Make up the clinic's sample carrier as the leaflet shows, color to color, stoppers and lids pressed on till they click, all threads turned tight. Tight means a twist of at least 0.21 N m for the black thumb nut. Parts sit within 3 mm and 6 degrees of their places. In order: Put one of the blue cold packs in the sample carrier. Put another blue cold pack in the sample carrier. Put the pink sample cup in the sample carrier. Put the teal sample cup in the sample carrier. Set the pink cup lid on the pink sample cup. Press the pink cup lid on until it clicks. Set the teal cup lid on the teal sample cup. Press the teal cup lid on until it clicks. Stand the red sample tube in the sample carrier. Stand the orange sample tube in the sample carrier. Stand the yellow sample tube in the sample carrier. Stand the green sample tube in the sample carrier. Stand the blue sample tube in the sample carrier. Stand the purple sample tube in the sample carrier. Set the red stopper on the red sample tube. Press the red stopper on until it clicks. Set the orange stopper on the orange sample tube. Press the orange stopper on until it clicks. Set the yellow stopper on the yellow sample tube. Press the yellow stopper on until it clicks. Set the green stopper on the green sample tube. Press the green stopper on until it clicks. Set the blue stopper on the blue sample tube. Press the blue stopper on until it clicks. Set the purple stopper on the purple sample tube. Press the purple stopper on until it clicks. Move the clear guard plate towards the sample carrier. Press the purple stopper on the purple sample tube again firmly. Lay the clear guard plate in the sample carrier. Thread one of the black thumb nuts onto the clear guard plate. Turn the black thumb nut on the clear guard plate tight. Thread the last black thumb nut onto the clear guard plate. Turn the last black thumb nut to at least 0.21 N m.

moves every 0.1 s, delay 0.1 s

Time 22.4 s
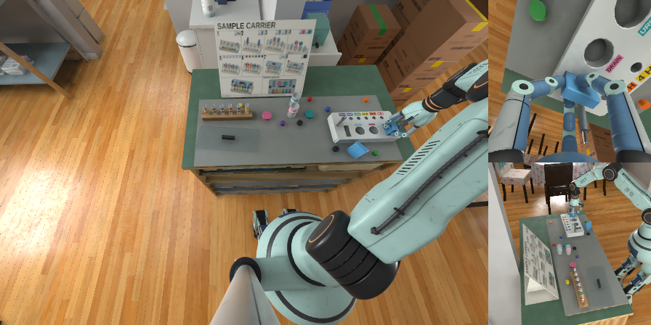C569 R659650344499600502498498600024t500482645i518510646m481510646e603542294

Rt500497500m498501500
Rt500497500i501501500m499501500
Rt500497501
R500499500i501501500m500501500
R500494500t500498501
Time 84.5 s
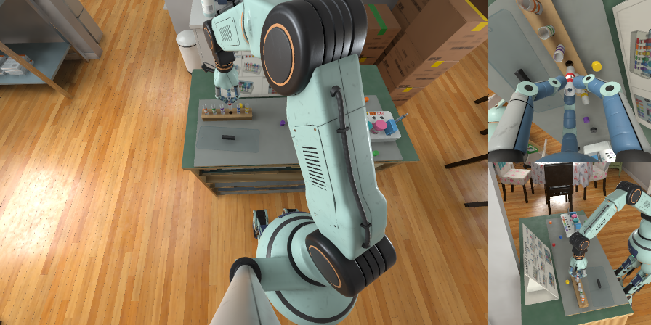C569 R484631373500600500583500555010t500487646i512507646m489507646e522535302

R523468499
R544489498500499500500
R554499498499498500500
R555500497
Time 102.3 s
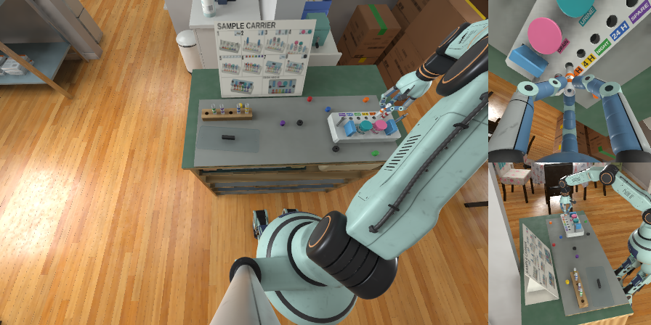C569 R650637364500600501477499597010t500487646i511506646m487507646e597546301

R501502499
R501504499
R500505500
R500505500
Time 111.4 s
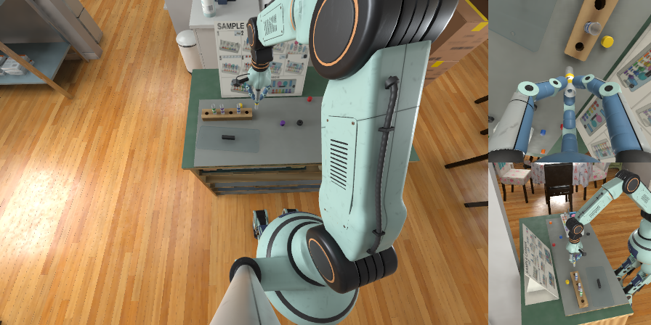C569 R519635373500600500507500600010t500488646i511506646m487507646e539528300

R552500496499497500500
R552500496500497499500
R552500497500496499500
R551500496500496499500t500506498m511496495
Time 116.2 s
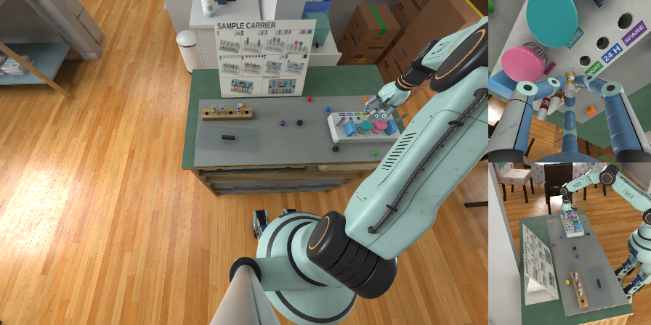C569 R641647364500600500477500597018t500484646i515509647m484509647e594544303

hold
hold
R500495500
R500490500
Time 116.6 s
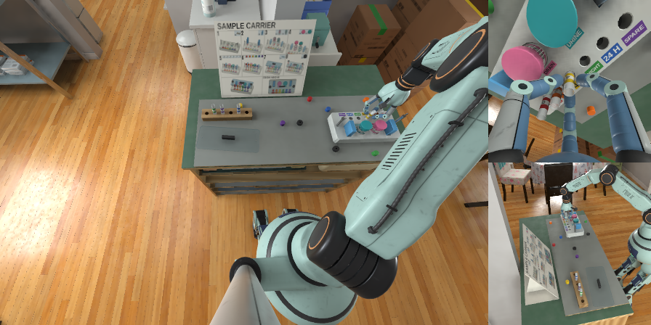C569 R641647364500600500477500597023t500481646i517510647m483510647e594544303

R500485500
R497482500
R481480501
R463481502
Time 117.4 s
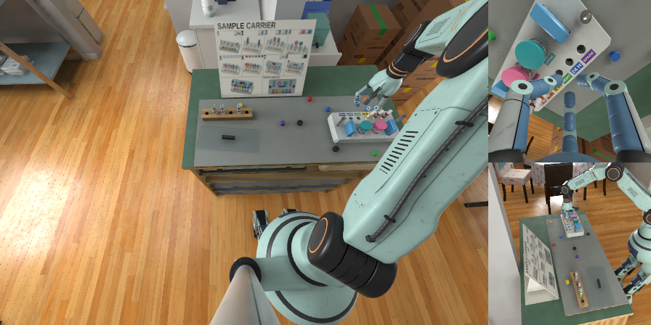C569 R618635365501600500477500597023t500481646i517510647m483510647e578530299

R447500503
R446500503
R447500503
R448500503
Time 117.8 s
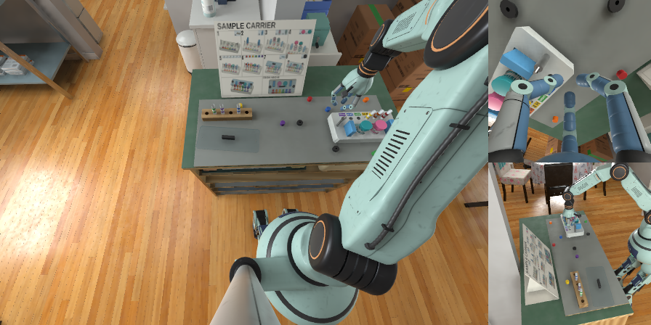C569 R594635366500600500477500597023t500481646i517510647m483510647e567526297

R447499503
R447500502
R447500503
R448500503
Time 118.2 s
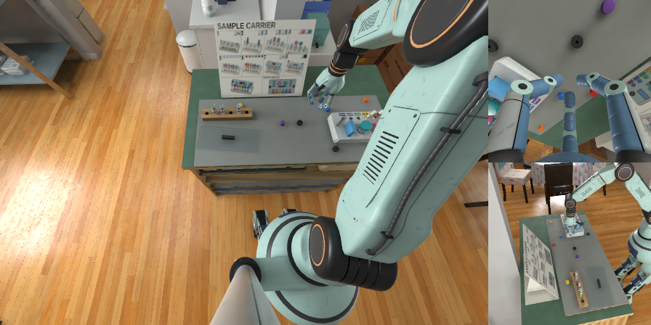C569 R571635367500600500477500597023t500481646i517510647m483510647e558524297

R447500503
R447500503
R446500503
R446500502
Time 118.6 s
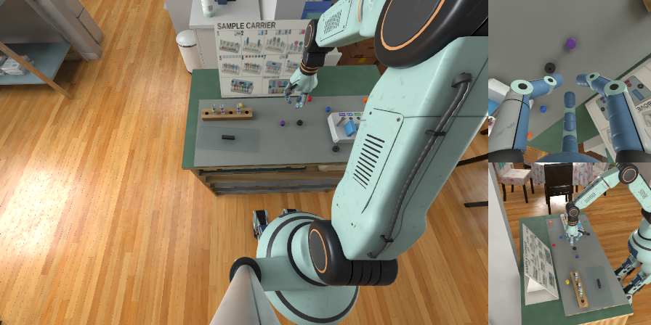C569 R547635368500600500477500597023t500481646i517510647m483510647e548524297

R446500502
R447500503
R448501503
R447500503
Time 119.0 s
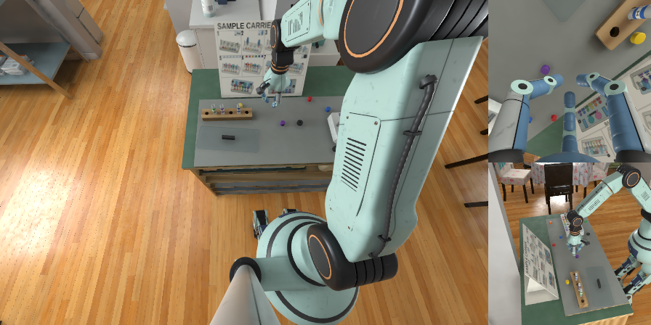C569 R523635370500600499477501597023t500481646i517510647m483510647e539527299

R447500503
R447500503
R447500502
R446500503501500501500
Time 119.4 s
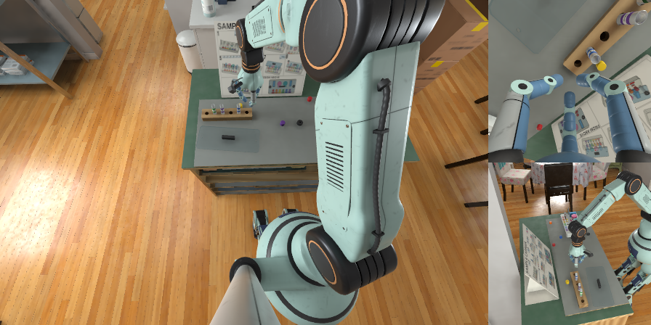C569 R500635371500600499477501597023t500481646i517510647m483510647e528532301

R446501503
R448501502
R451502502
R457505502
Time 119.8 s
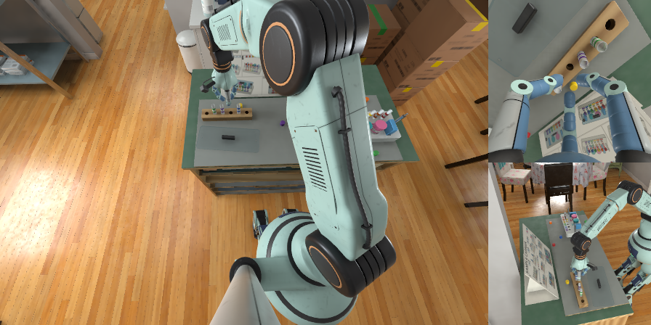C569 R476635372500600500477500597023t500481646i517510647m483510647e516541304

R470509502
R482511501
R491508501
hold
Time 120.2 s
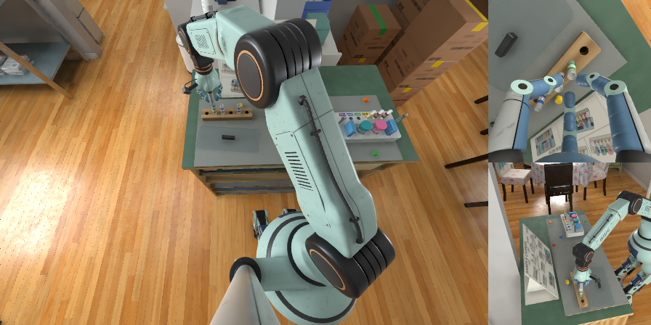C569 R465639372500600500477500597023t500481646i517510647m483510647e511548305

R500500500
hold
R501501500
R501507500
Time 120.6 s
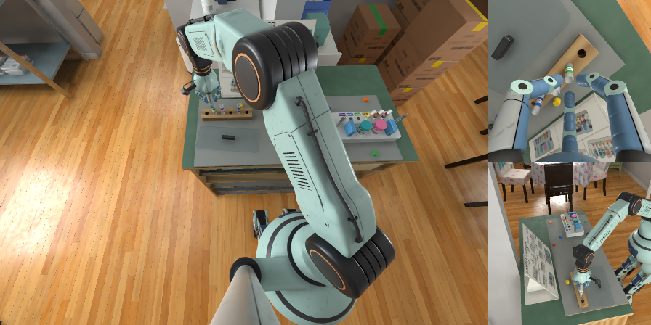C569 R464639372499600500477500597023t500481646i517510647m483510647e511547305

R501513500
R501516500
R500515500
R500512500
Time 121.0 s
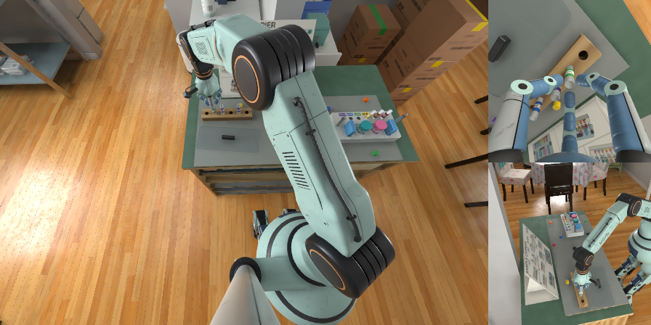C569 R465645372500600500477500597023t500481646i517510647m483510647e510550307

R500507500
R500503500
hold
hold
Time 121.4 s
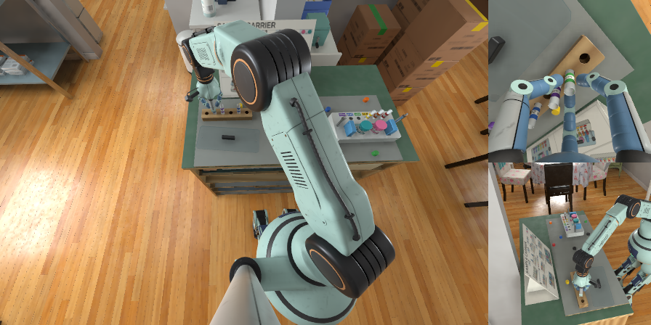C569 R465648372500600500477500597023t500481646i517510647m483510647e510551307

Rt500504500i496498500m505497500
hold
Rt500505500i496497500m505497500
Rt500505500i495497500m505497500
Ri495497500m505497500
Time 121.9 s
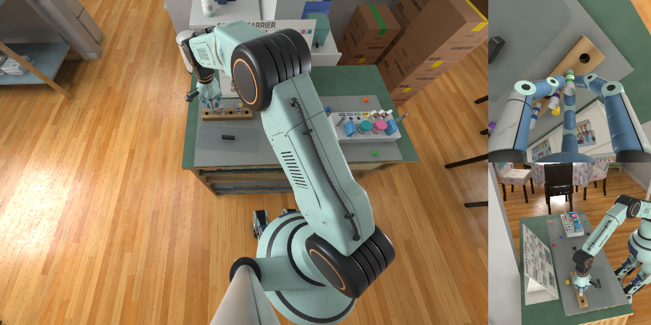C569 R465648372499600500477500597014t500485646i513508647m487507647e510551307

Rt500501499i497499498m503498498
Rt500504497i494496495m507496495
Rt500507496i490494494m511494493
Ri491495495m510495494
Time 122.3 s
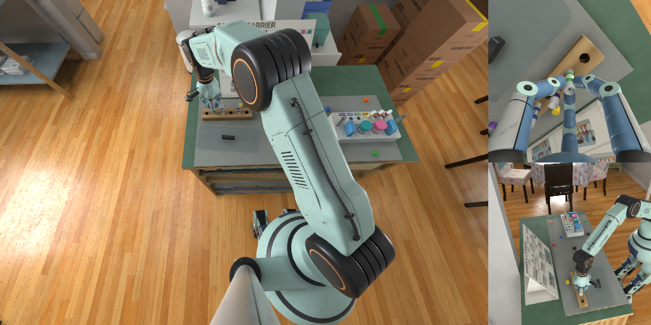C569 R465648372499600500477500597011t500486646i512507646m488506647e510551307

hold
hold
R500495500
R500489500
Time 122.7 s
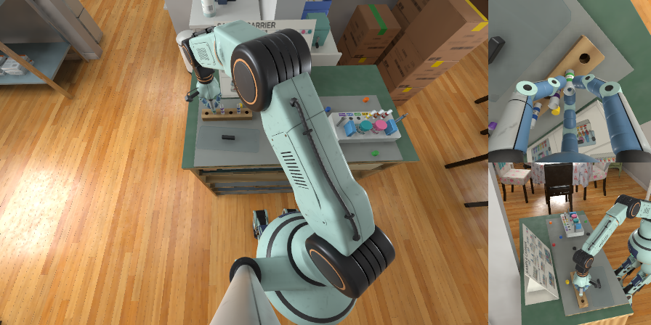C569 R465648372500600500477500597011t500486646i512506646m489507646e510550307

R500483500
R501477500m508494496
R506465500
R513454499
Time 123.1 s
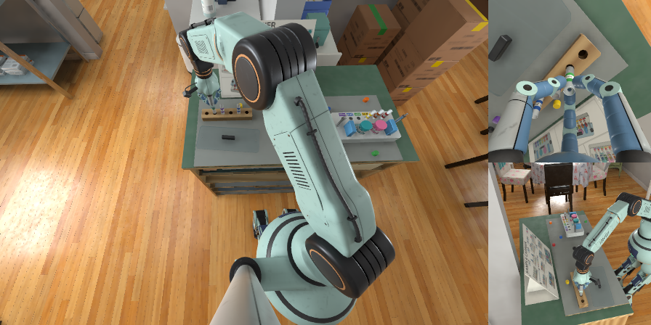C569 R465638372499600500477500597011t500486646i512506646m489506646e512545304

R524455499
R534460499500500499500
R542469498
R547475497
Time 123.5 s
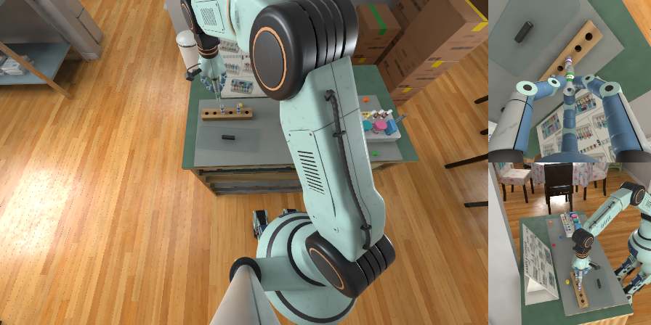C569 R477620372500600501477499597011t500486646i511506646m488506647e522533299

R551480497
R552484498
R553488498
R553491497
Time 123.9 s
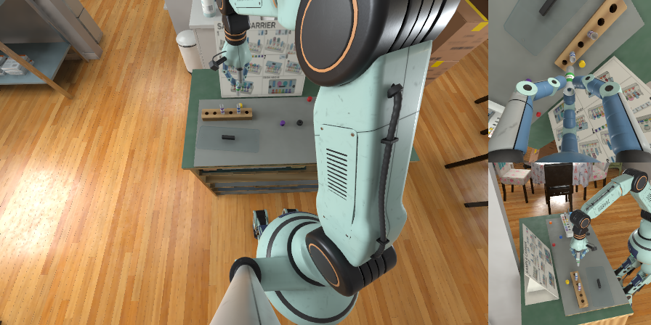C569 R500612371499600501477499597011t500486646i511506646m488506647e534523293

R553493497
R553495497
R554496497499500499500
R555498497
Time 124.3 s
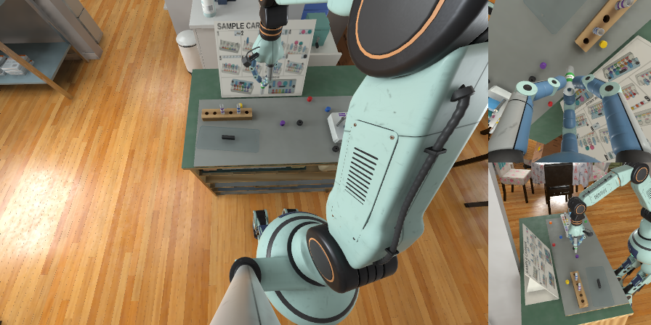C569 R523609369499600501477499597011t500486646i511507646m488506647e543518289

R554499498t500507497i493495496m509494495
R554499497
R554499497
R554500497
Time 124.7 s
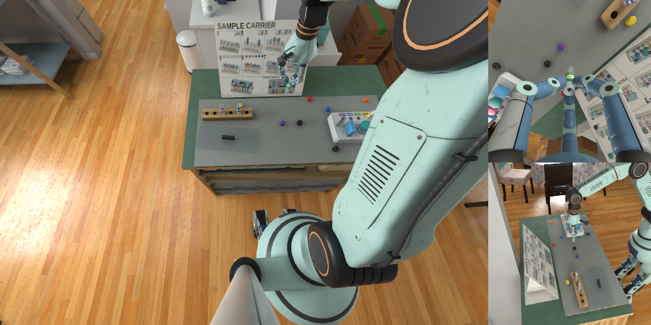C569 R547608368500600500477500597011t500486646i512506646m488506647e551516286

R554501497
R554501497
R553501498
R553502498
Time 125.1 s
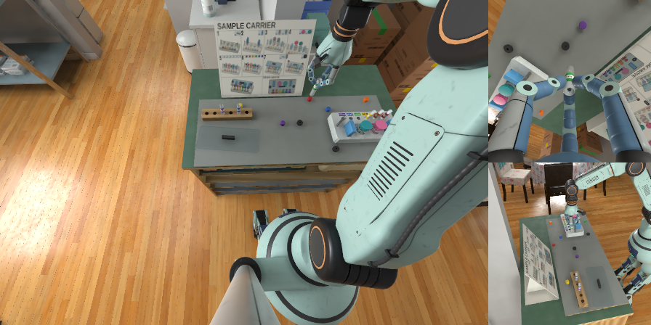C569 R571608367500600500477500597011t500486646i512506646m488506647e559517287

R555504497
R554506497
R554508497
R553510497
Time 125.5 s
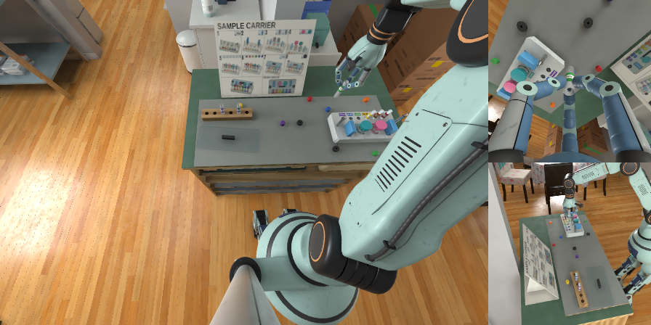C569 R596611366500600500477500597011t500486646i512506646m488506647e568520289

R551514497
R550519497500500500500
R547525498
R543530498
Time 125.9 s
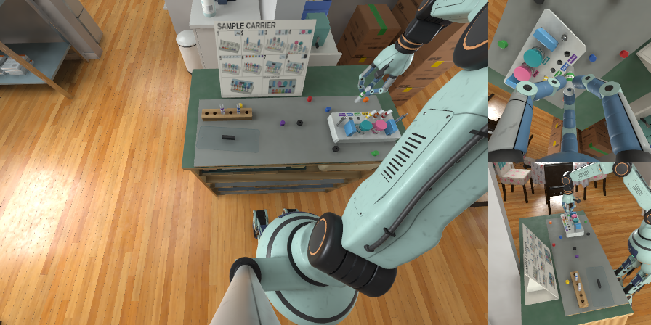C569 R618618364499600500477500597011t500486646i512506646m488506647e579527294

R533534498
R523536499500500499500
R512531500
R504523500
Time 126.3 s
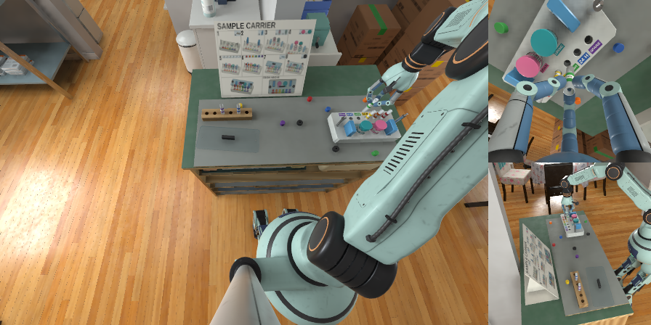C569 R631633364499600500477500597011t500486646i512506646m488506647e587535299

R501513499
hold
hold
hold
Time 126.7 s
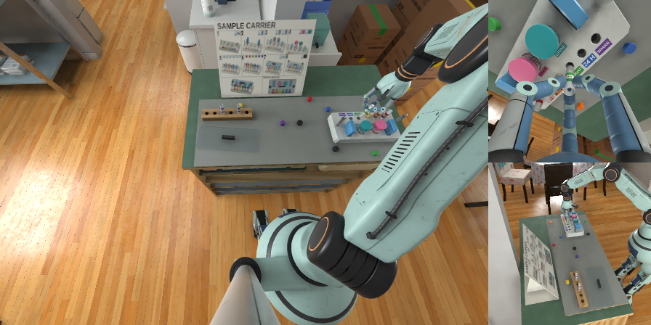C569 R632637364500600500477500597011t500486646i512506646m488506647e587536300

hold
R500502500
R500504500499500499500
R500505500
R500505500
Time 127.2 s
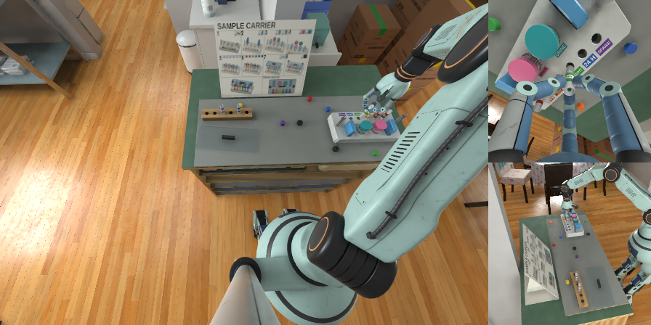C569 R632638364501600499477501597011t500486646i512506646m488506647e587537300

R500506500
R500506500
R500505500
R500505500
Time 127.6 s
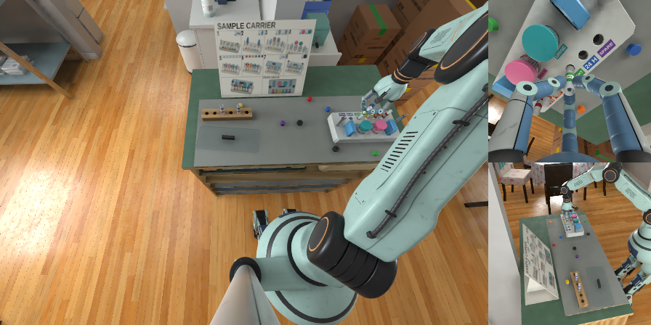C569 R632641364501600499477501597011t500486646i512506646m488506647e588538301

R500505500
R500506500
R500506500
R500506500t500508496i494495497
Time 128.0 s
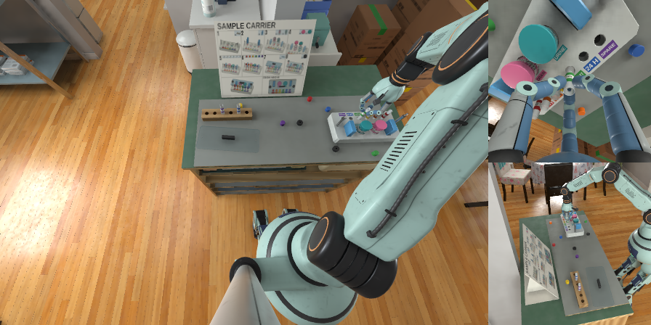C569 R632643364501600499477501597011t500486646i512506646m488506647e588539302

R500505500
R500505500
R500506500
R500505500t500506497i494497497m507495496
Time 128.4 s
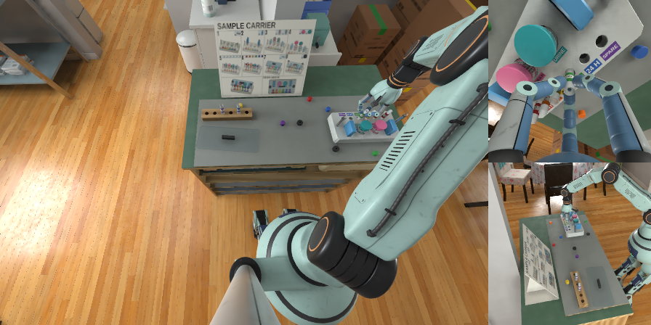C569 R632646364501600499477501597011t500486646i512506646m489506647e589540303

R500503500t500502499i498499499m502498499
Rt500499500i501501500m499500500
Rt500497500i503502500m497502500
Rt500496500i504502500m496502500
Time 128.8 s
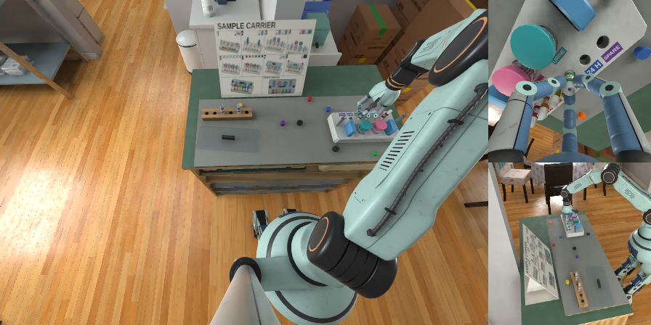C569 R632647364501600499477501597013t500485646i513507647m488507647e589540303

hold
Rm497502500
Ri501501500
Ri500501500
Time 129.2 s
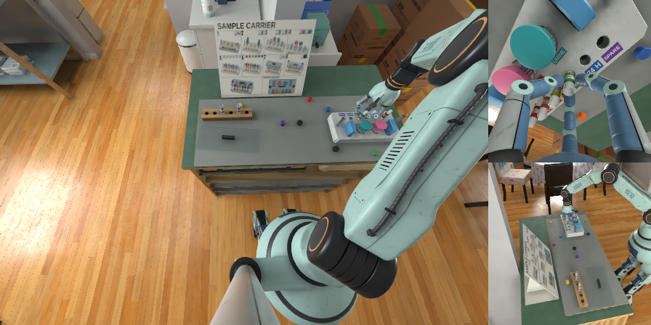C569 R632647364501600499477501597021t500482646i517508647m484509647e589541303

R500499501t500499500
R500495501i500501500
R500491500
R500486499
R497482500
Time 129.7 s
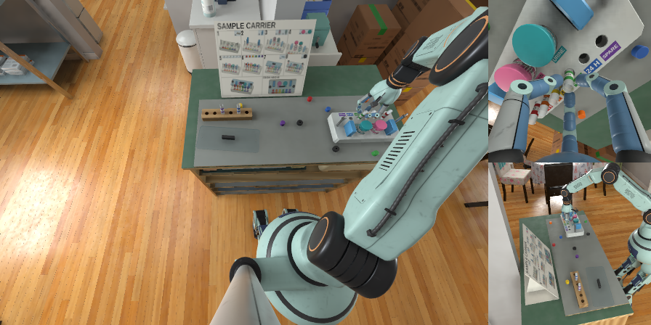C569 R632644364501600499477501597022t500481646i517509647m483510647e588539302

R481480502
R464481503
R453487503
R448495503500500501500
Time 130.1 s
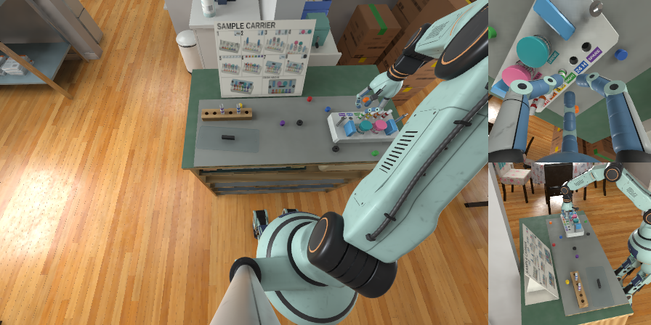C569 R621636365501600499477501597022t500481646i517510647m483510647e580532299

R447499504
R448500504501500501500
R449500503
R448500503
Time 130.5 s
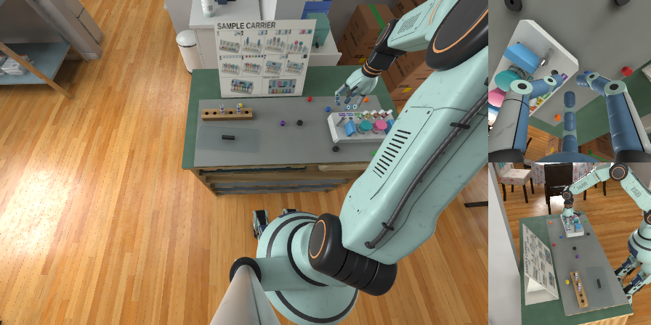C569 R598635366501600500477500597022t500481646i517510647m483510647e569526297

R447500504
R447500505
R448500504
R448500504
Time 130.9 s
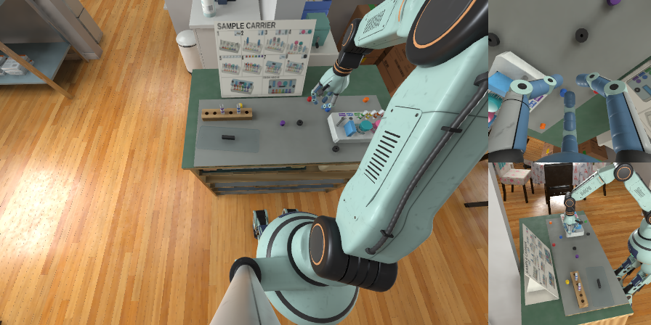C569 R574635368501600500477500597022t500481646i517510647m483510647e559524297

R448500503
R448500503
R448500504
R447500504
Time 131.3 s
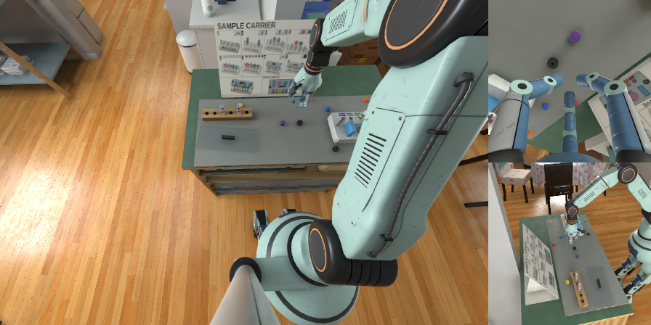C569 R551635369501600500477500597022t500481646i517510647m483510647e550525298

R447500504
R448500504
R447500504
R447500504
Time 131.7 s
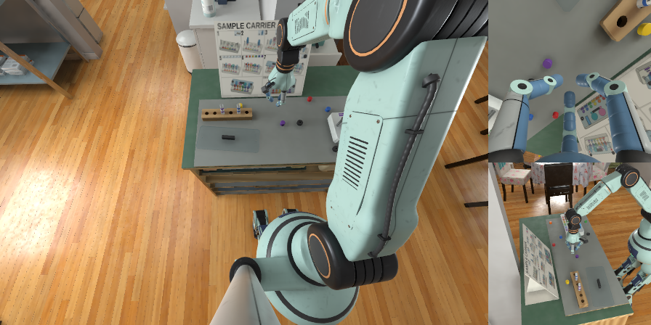C569 R528635371500600500477500597022t500481646i517510647m483510647e540527299

R448500503
R449501503
R452503503
R458505504
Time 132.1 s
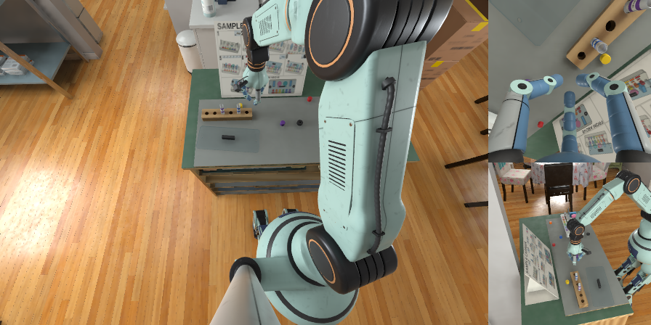C569 R505635372500600500477501597022t500481646i517510647m483510647e530532302

R470508502
R482511501
R492507501
hold
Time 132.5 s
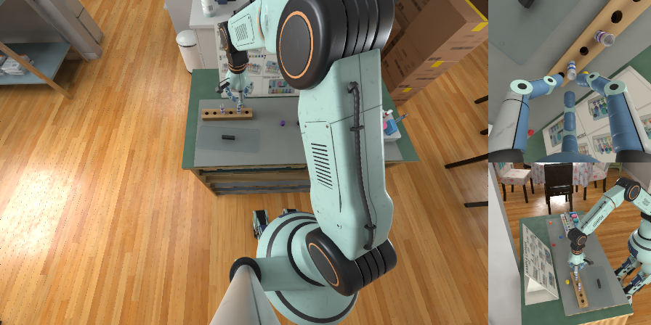C569 R493639373500600499477501597022t500481646i517510647m483510647e526537304

R500500500
hold
R500501500
R500507500
R501513500
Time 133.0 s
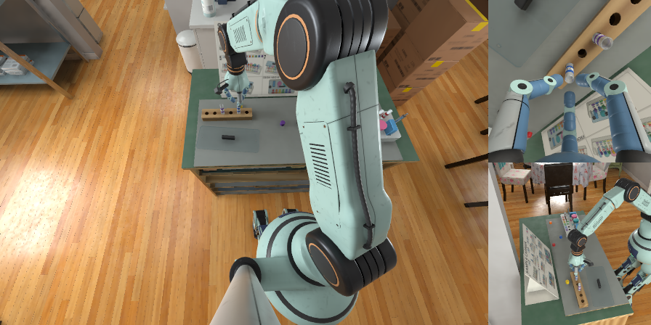C569 R493640373500600500477500597022t500481646i517510647m483510647e525537305

R501516500
R500516500
R500512500
R500507500
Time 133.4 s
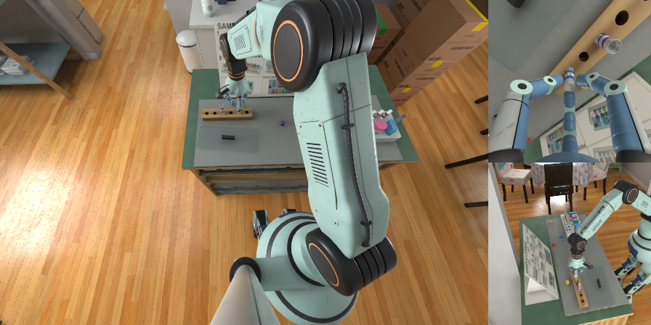C569 R493647373500600499477501597022t500481646i517510647m483510647e525540306

hold
R500501500
Rt500504501i496498500m505497500
hold
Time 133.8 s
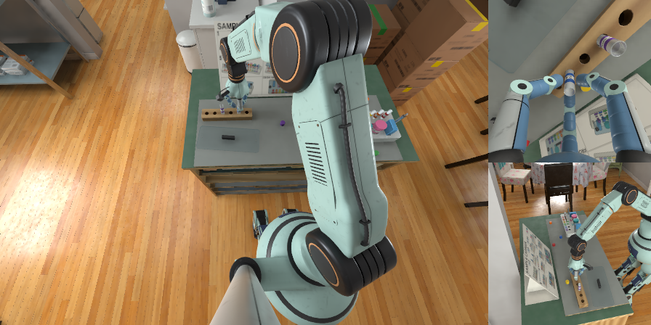C569 R493648373500600500477500597022t500481646i517510647m483510647e525540307

Rt500504500i496498500
Rt500506500i495497500m505497500
Rt500506500m505497500
Rt500501499i498499499m503499499
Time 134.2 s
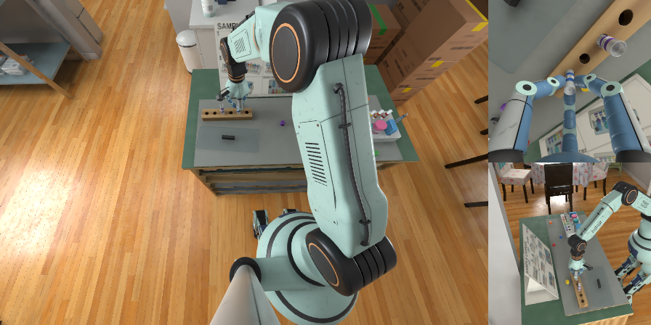C569 R493648373500600500477500597013t500486647i513507647m488507647e525540307

Rt500504497i494496496m507496495
Rt500507495i490494493m511494492
Rm510494494
Ri491495495m509495495
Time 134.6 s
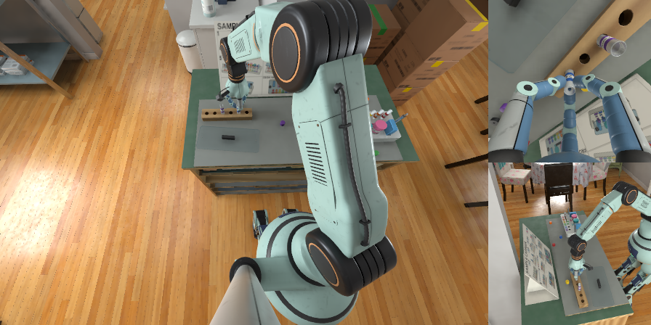C569 R493648373500600500477500597010t500486646i512507646m490506646e525540307

hold
hold
R500495500
R500489500
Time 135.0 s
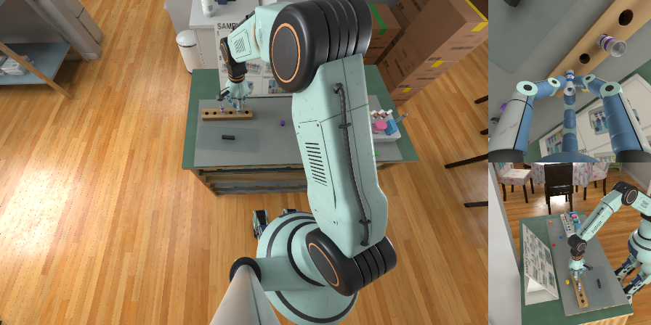C569 R493648373500600500477500597010t500486646i512507646m489506646e525540306

R500483500
R503479500
R519478498
R537480497
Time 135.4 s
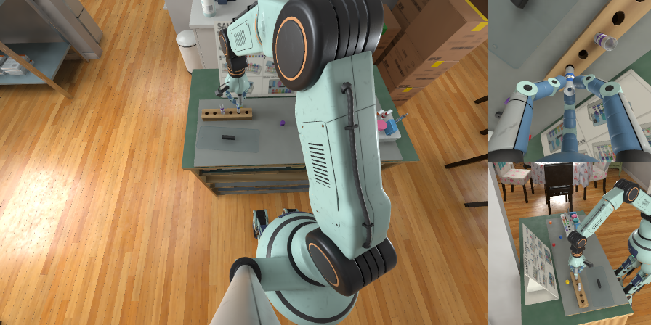C569 R495640373500600500477500597010t500486646i512507646m489506646e528535303

R548487497
R553495496
R553500496
R553500496
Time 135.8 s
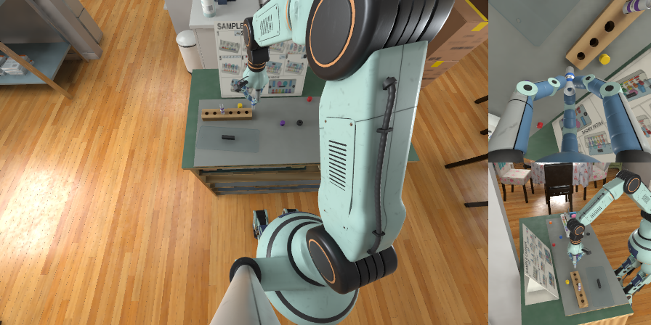C569 R516635372499600500477500597010t500486646i512507646m489506646e538528300

R553500496
R553500495
R553500496
R553500496
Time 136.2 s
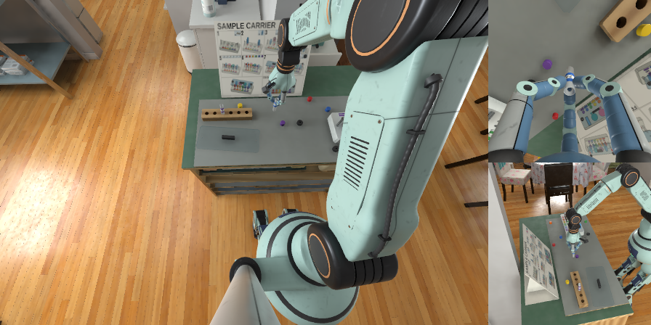C569 R539635370499600500477500597010t500486646i512507646m489506646e548525298

R553500496
R552500496
R553500496
R553500496
